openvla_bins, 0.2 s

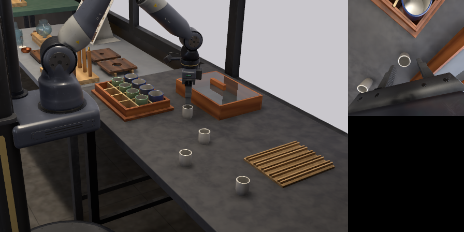R 53 -69 1756, -2 90 44, 7 -44 90, 59. Base. Camera 790, 3 -90 -44

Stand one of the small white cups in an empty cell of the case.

128 136 128 128 128 128 113 128 128 128
